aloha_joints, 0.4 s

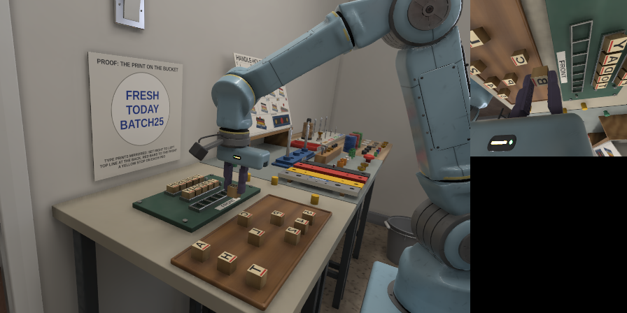R joints -31 18 -11 107 -14 66 91, 475 167 77, 0 -1 -100, 100 0 0, 23. Torso joints 331. Camera 170 663 291, 50 -83 -25, -84 -53 8
[-0.543, 0.308, -0.196, 1.862, -0.249, 1.147, 1.583, 0.32, 0.331]

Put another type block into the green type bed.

[-0.364, 0.369, -0.236, 1.776, -0.231, 1.181, 1.352, 0.28, 0.331]
